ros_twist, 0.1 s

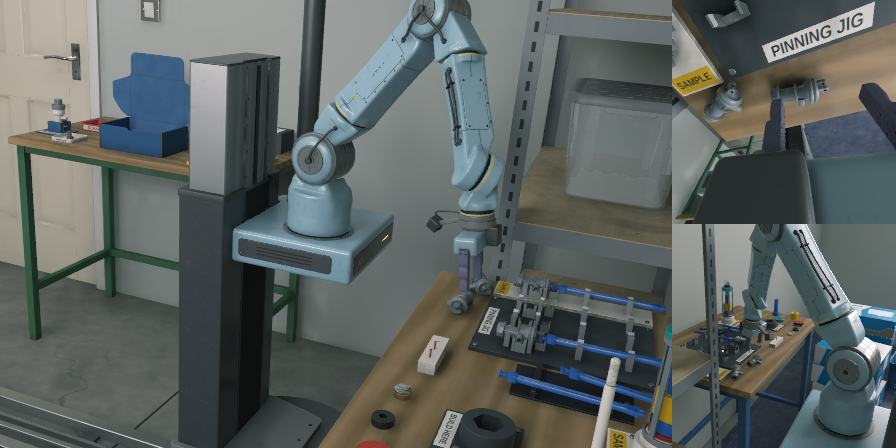R 462 -200 68, 13 -4 -99, -10 -99 2, 72. Base. Camera 639 -1493 566, -32 89 -31, 93 36 7

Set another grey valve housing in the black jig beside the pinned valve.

twist: {linear: {x: -0.102, y: 0.090, z: -0.020}, angular: {x: 0.00, y: -0.06, z: -0.04}}
gripper: {position: 0.072}
cmd_vel: {linear: {x: 0.000, y: 0.000}, angular: {z: 0.00}}
